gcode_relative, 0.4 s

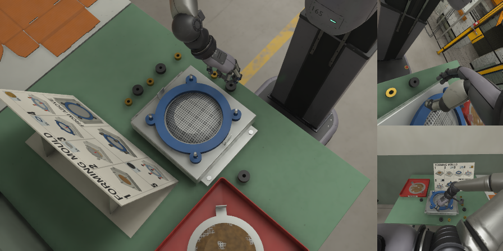R 339 -132 115, 3 -2 -100, -38 92 -3, 50, tips 13 8 104, 20 70 105, 5 71 105, -8 34 55. Base. Camera 768 176 991, -27 -29 -92, -68 74 -3

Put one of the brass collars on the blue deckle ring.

G91 G1 X-22.2 Y-32.4 Z-54.1 A0.7 B0.8 C-14.6 S49.9
